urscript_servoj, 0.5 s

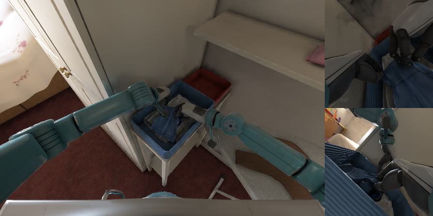R joints 21 38 -46 103 72 -21 -36, 449 -67 902, 30 44 -84, 48 69 54, 0, tips 15 36 126, 22 50 126, 3 50 125. L joints 49 18 -67 92 22 -61 41, 507 -7 903, 8 -7 -99, -88 46 -10, 0, tips 20 -45 123, 20 -58 124, 5 -47 124. Torso joints 381. Base. Head 0 54. Camera 118 0 1427, 58 0 -81, 0 -100 0
servoj([0.3689, 0.6672, -0.7986, 1.7921, 1.2510, -0.3686, -0.6237]) # right
rq_move(255) # right
set_thumb([0.015, 0.036, 0.126]) # right
set_index([0.022, 0.050, 0.126]) # right
set_middle([0.003, 0.050, 0.125]) # right
servoj([0.8535, 0.3084, -1.1697, 1.6084, 0.3782, -1.0622, 0.7205]) # left
rq_move(255) # left
set_thumb([0.020, -0.045, 0.123]) # left
set_index([0.020, -0.058, 0.124]) # left
set_middle([0.005, -0.047, 0.124]) # left
set_torso([0.381])
set_base([0.000, 0.000, 0.0000])
set_head([-0.0010, 0.9497])

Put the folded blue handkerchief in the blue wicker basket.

servoj([0.3764, 0.6508, -0.7924, 1.7916, 1.2204, -0.3854, -0.5962]) # right
rq_move(248) # right
set_thumb([0.015, 0.033, 0.124]) # right
set_index([0.021, 0.060, 0.126]) # right
set_middle([0.004, 0.062, 0.125]) # right
servoj([0.8524, 0.3095, -1.1695, 1.6099, 0.3772, -1.0618, 0.7214]) # left
set_thumb([0.019, -0.069, 0.110]) # left
set_index([0.020, -0.043, 0.118]) # left
set_middle([0.005, -0.039, 0.119]) # left
